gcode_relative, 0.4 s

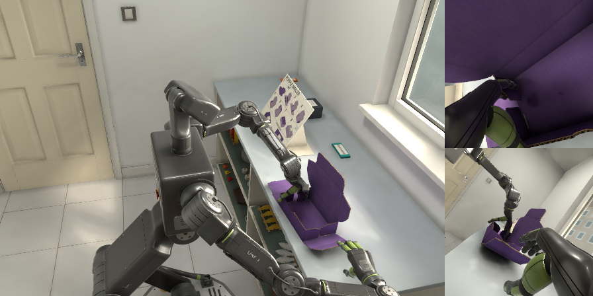R 520 -284 833, 3 69 -72, 6 72 69, 73, tips 15 6 125, 21 104 125, 4 84 125, -12 85 122, -26 83 111. L 488 88 794, -29 12 -95, -94 -24 25, 96, tips 13 16 120, 25 -116 119, 0 -113 121, -13 -109 121, -28 -107 101. Base. Camera -123 -1035 1905, 22 80 -56, 97 -25 1

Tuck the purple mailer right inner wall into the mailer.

T1 G91 G1 X0.1 Y4.4 Z-20.1 A0.0 B0.0 C-0.4 S58.4
T1 M100 (thumb) 0.5 9.5 -0.5
T1 M100 (index) 0.0 -4.7 0.7
T1 M100 (middle) 0.0 -4.1 0.0
T1 M100 (ring) 0.0 -1.7 0.0
T1 M100 (little) -0.4 3.7 -0.2
